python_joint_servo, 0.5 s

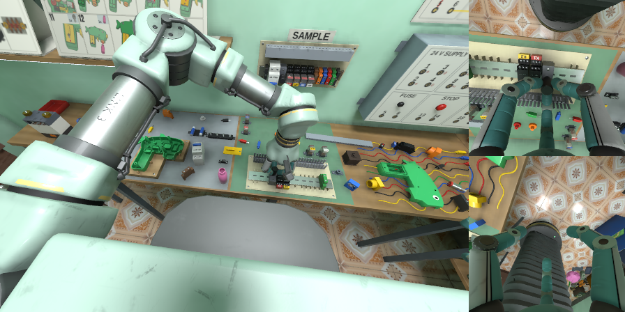R joints 100 112 -84 132 -130 129 -26, 199 -502 159, 0 0 -100, -100 0 0, 73, tips 0 -45 147, 38 22 147, -38 22 147. L joints 103 -4 -112 99 -101 77 -158, 392 -94 70, 0 0 -100, -58 81 0, 16, tips 0 17 147, 14 -8 147, -14 -8 146. Torso joints 321. Base. Head 7 55. Camera 96 5 545, 57 7 -82, 12 -99 0
right.servo_j([1.741, 1.953, -1.473, 2.304, -2.262, 2.257, -0.451])
right.gripper.move(0.073)
right.move_thumb(0.000, -0.045, 0.147)
right.move_index(0.038, 0.022, 0.147)
right.move_middle(-0.038, 0.022, 0.147)
left.servo_j([1.803, -0.064, -1.959, 1.731, -1.767, 1.347, -2.760])
left.gripper.move(0.016)
left.move_thumb(0.000, 0.017, 0.147)
left.move_index(0.014, -0.008, 0.147)
left.move_middle(-0.014, -0.008, 0.146)
torso.move(0.321)
base.move(0.000, 0.000, 0.000)
head.move(0.122, 0.953)

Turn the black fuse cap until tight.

right.move_index(0.039, 0.022, 0.147)
right.move_middle(-0.039, 0.022, 0.147)
left.servo_j([1.803, -0.064, -1.960, 1.732, -1.768, 1.346, -2.759])
left.gripper.move(0.025)
left.move_thumb(0.000, 0.020, 0.147)
left.move_index(0.018, -0.011, 0.146)
left.move_middle(-0.018, -0.010, 0.147)
